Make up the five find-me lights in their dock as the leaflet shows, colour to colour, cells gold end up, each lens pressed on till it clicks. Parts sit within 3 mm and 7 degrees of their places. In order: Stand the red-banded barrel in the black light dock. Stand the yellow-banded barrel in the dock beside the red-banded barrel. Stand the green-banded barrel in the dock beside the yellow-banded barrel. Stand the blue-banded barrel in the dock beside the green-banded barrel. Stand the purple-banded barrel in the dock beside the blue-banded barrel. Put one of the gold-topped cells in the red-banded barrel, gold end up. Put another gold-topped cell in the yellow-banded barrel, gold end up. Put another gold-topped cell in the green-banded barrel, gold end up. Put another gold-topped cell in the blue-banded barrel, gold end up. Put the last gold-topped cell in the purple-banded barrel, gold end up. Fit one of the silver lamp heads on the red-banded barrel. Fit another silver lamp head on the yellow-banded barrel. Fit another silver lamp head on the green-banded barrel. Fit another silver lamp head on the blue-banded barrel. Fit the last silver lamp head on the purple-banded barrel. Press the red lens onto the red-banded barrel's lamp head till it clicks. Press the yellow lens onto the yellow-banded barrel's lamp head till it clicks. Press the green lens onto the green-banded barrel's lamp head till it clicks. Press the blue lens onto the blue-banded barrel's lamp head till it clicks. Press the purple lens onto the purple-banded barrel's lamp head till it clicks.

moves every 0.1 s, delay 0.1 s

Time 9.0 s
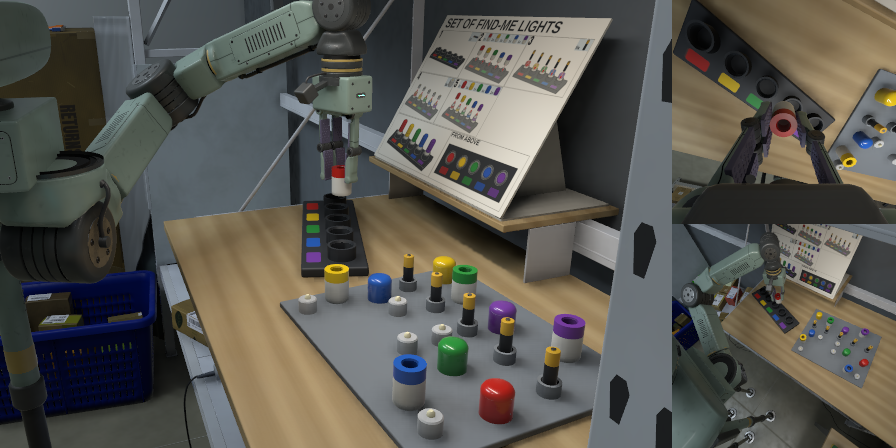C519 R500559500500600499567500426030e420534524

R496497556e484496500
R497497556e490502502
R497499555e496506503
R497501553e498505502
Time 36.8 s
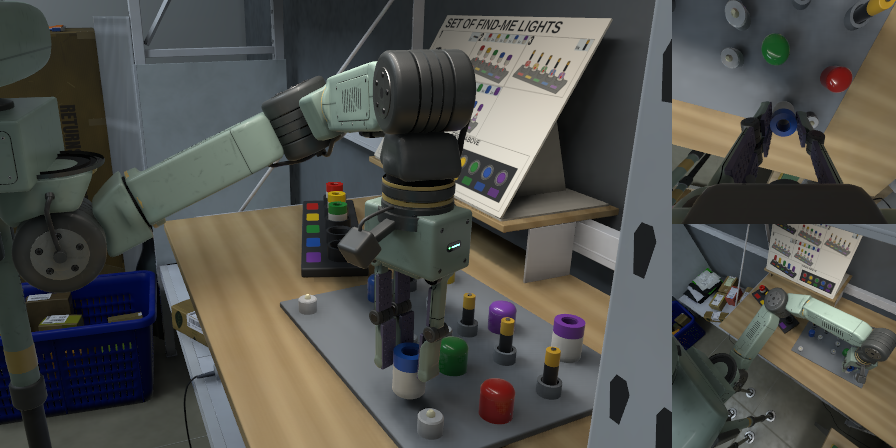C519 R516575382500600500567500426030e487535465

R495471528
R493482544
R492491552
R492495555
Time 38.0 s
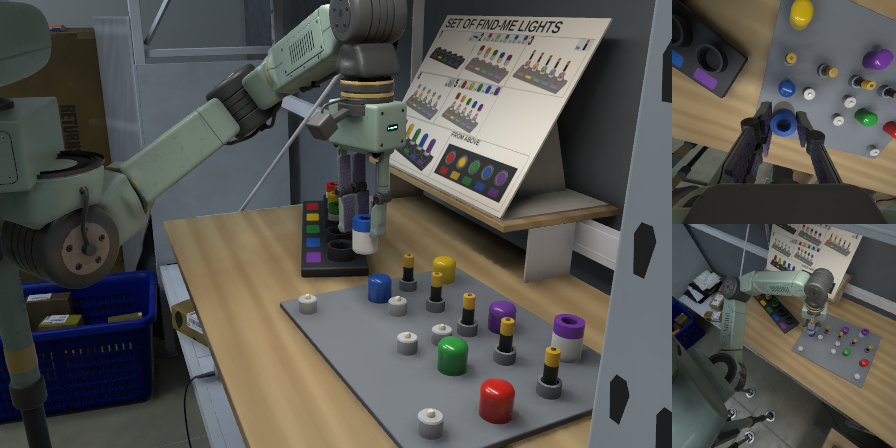C519 R506561443500600499567499426030e456534510

R491497555e459498524
R492497555e460498521
R491496555e459495517
R491496553e460496514
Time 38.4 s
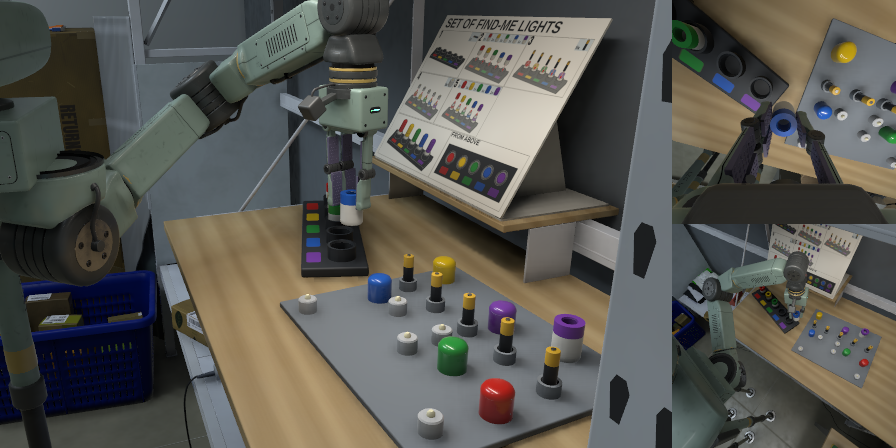C519 R503560462500600499567500426030e443534517

R491497552e465500512
R492499549e468500510
R495508537e473498506
R496516523e480501505
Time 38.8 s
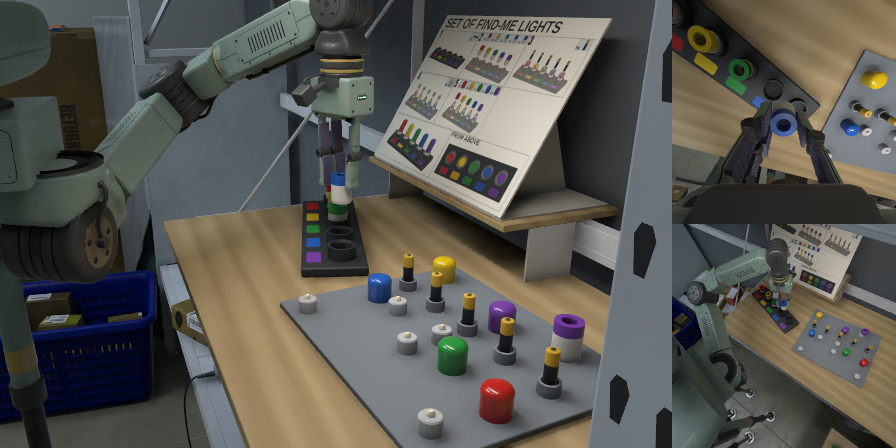C519 R500560485500600499567500426030e426533523

R498516510e490505504
R500510503
R501506500
R500504499
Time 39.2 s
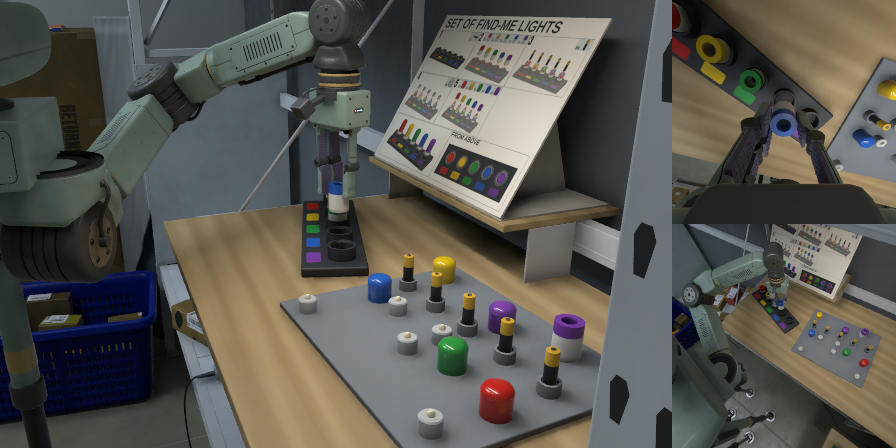C519 R499564487500600500567500426030e423535524

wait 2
R500500500
hold
R500501500
R500506500
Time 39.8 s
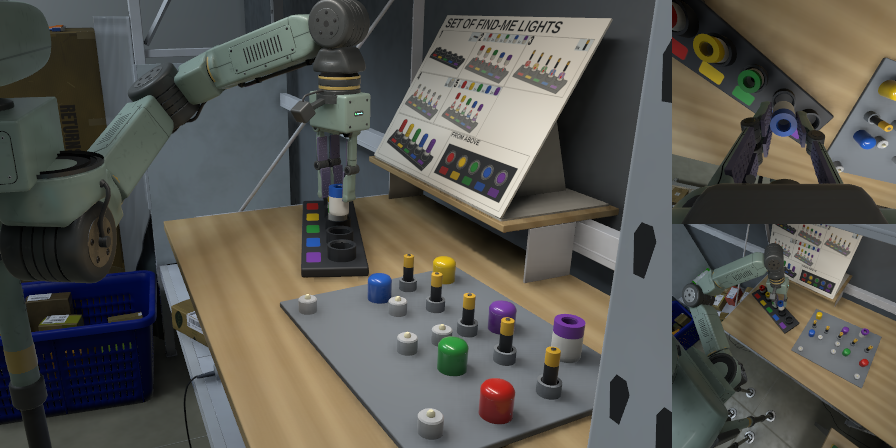C519 R499565487500600500567500426030e423535524

R500512500
R500516501
R501516500
R501514500
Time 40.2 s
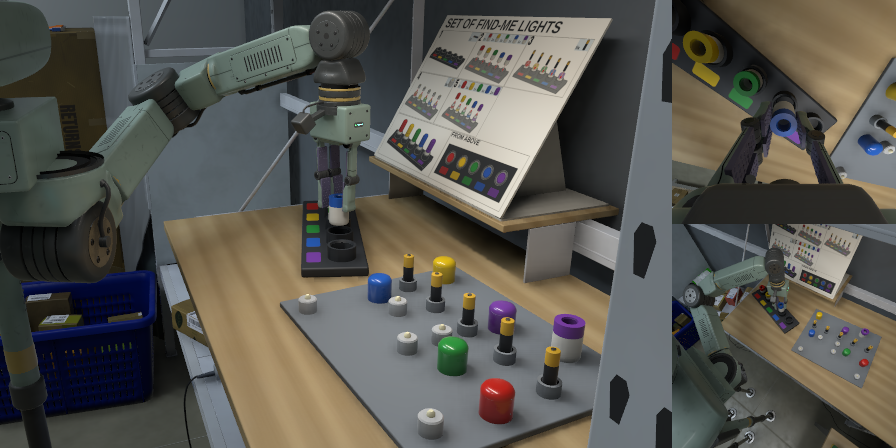C519 R499571487500600500567500426030e423538526

R500512500
R499512500
R500512500
R500509500
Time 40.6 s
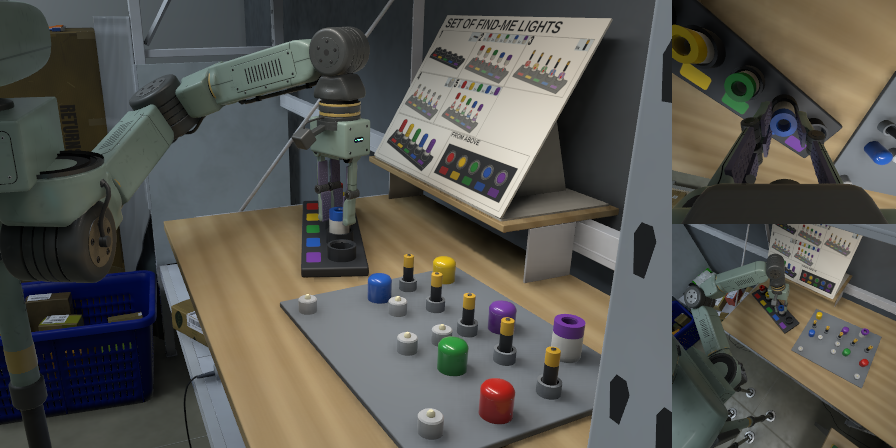C519 R499576487500600500567500426030e422540527

R500506500
hold
hold
R500502500500500500515
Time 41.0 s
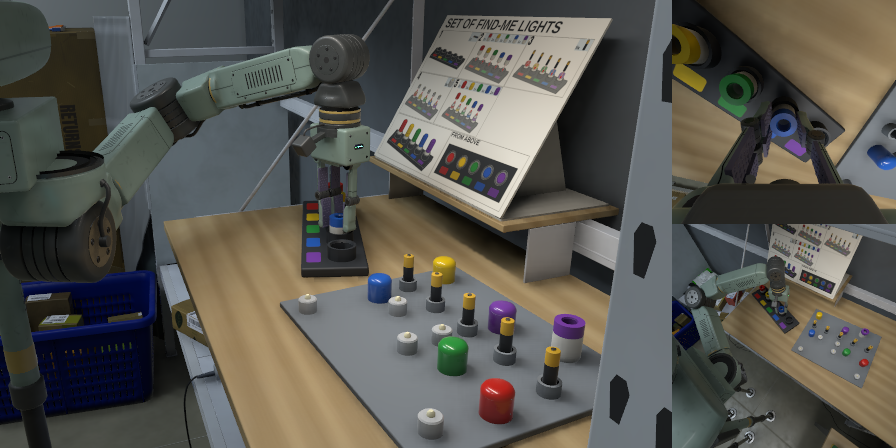C519 R499578487500600500567500426030e422542527

R500502500500500500513
hold
hold
R500498500
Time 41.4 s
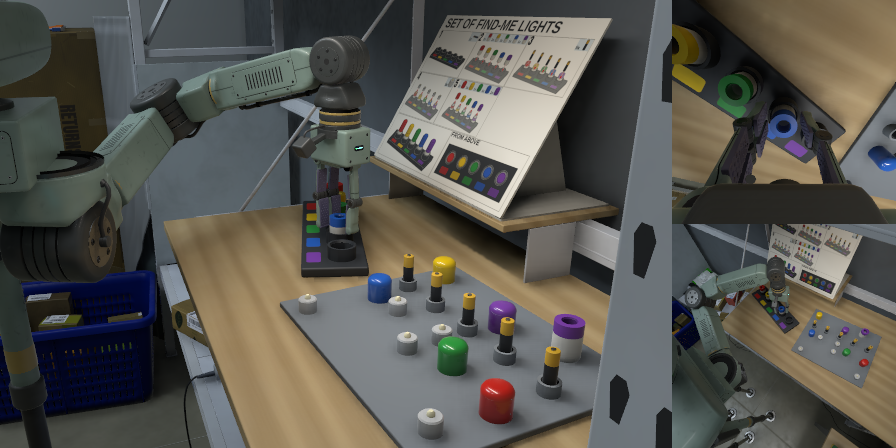C519 R499578487500600500567500426043e422542527

R500491500
R501482498
R507474490
R515473480
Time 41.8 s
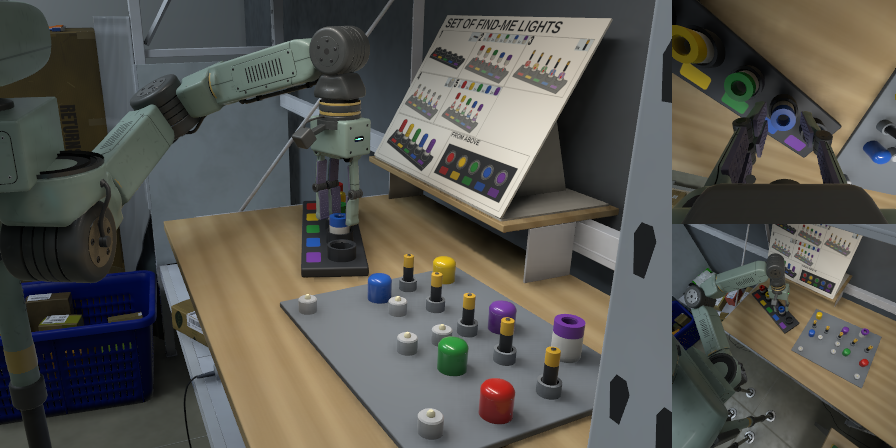C519 R500572486500600500567500426043e424539526

R524481468
R530492460e539484481
R534498455e542485478
R534499455
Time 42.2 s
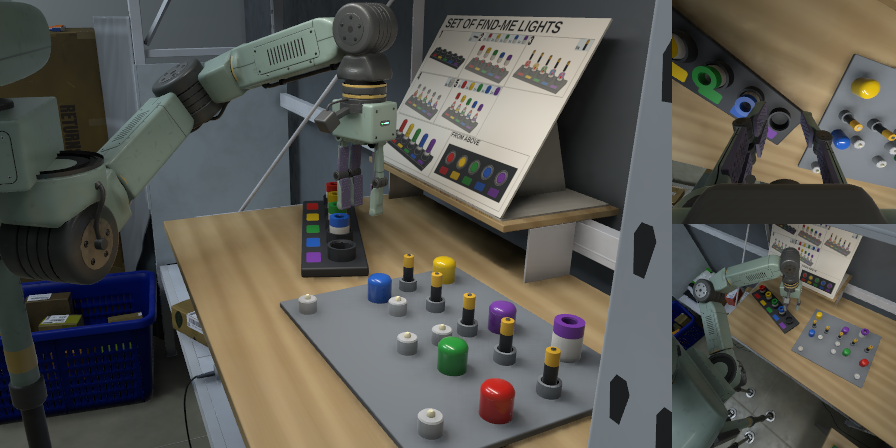C519 R511567471499600500567500426043e439532518

R533499455
R533500456
R534499455
R534499455
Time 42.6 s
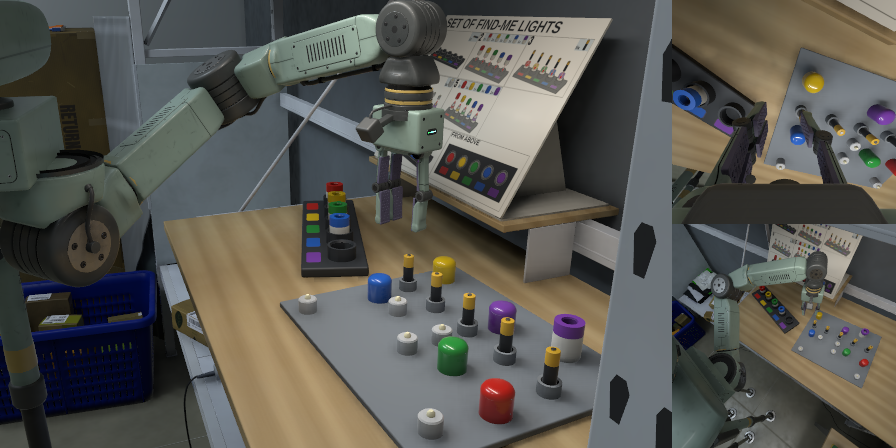C519 R525566452499600500567501426043e457529506

R533499455
R533500456
R534500455
R534500454
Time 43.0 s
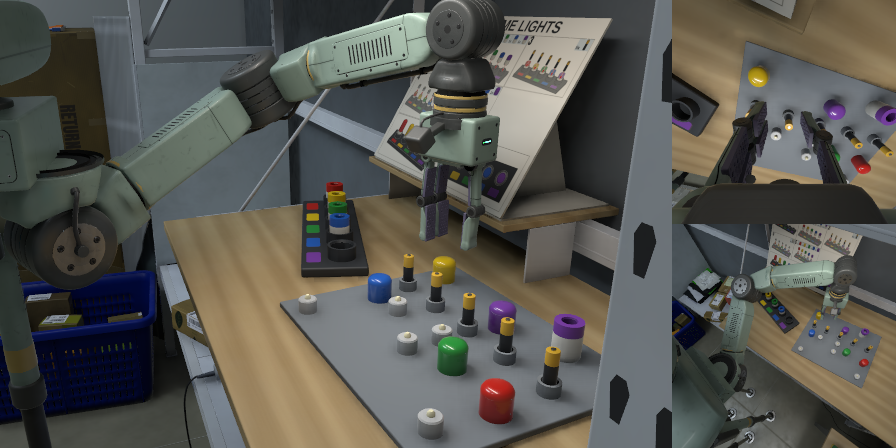C519 R539566434499600500567501426043e472528490

R533499456
R533499456
R534500455
R533502457
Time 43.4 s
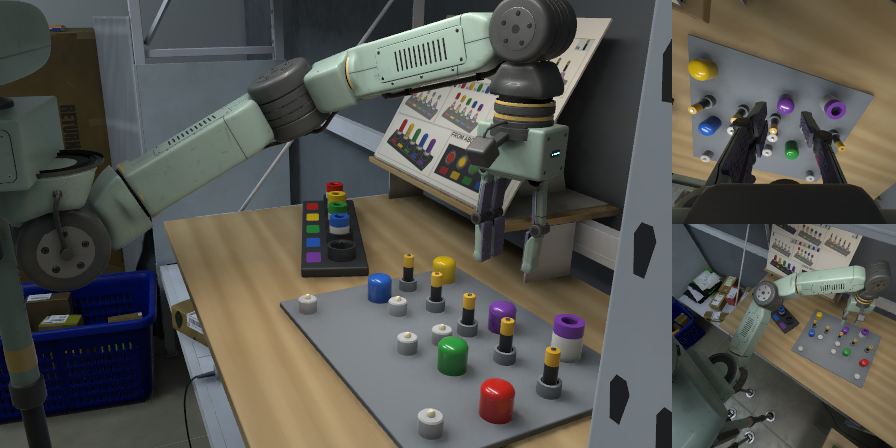C519 R552565416499600500567501426043e484530469

R529506462
R523512470
R514516483
R507517493
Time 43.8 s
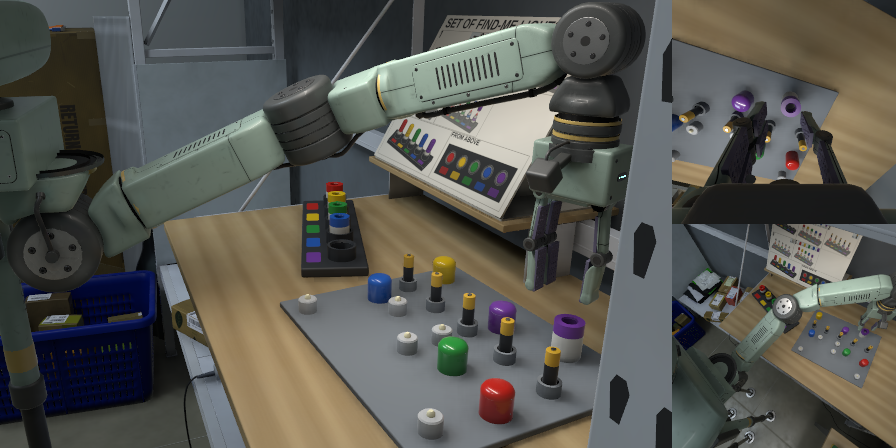C519 R561569403499600500567501426043e490534451

R502513499
R501508501
hold
hold
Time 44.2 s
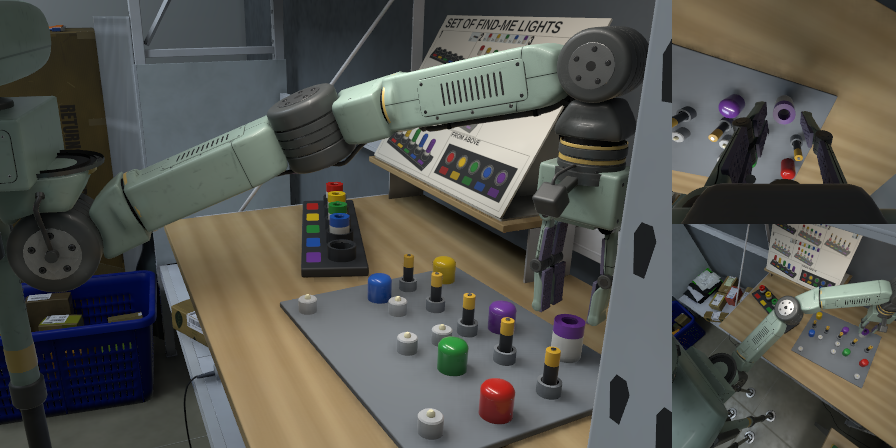C519 R562573403500600500567500426043e490536452

hold
R500505500
R501510500
R501514501
R500513501
